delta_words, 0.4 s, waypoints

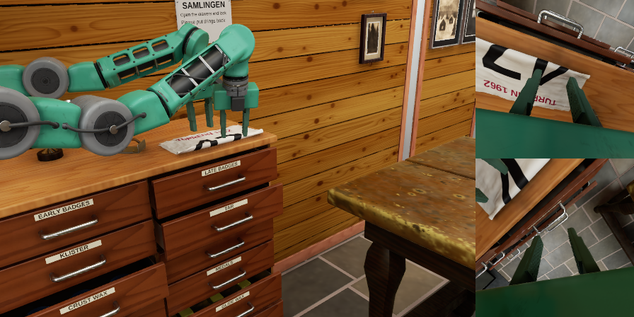R -25 294 997, -8 97 25, 98 3 18, 46. L -119 297 1090, 4 100 -4, -78 0 -62, 46. Base. Camera 1309, -2 34 94, 100 5 0

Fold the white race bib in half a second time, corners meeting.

R left 37 down 21 away 129 ccw 22 tipright 2 L left 3 down 20 away 120 tipaway 3 cw 3 tipleft 2
